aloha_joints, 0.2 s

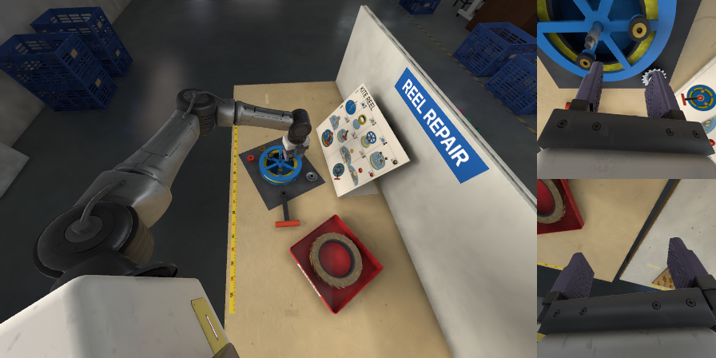R joints 104 72 -94 125 99 -95 53, 400 -340 361, 0 0 -100, 0 -100 0, 94. L joints 74 50 -92 82 82 -75 -78, 570 360 127, 0 0 -100, 93 -36 0, 54. Torso joints 407. Head 52 60. Camera 200 53 740, 30 39 -87, 79 -61 0
[1.289, 0.881, -1.605, 1.435, 1.423, -1.301, -1.359, 0.57, 1.819, 1.256, -1.641, 2.181, 1.728, -1.664, 0.929, 1.00, 0.407, 0.916, 1.054]

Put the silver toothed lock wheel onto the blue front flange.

[1.255, 0.756, -1.599, 1.331, 1.401, -1.283, -0.914, 0.57, 1.819, 1.256, -1.640, 2.182, 1.729, -1.663, 0.930, 1.00, 0.407, 0.913, 1.053]
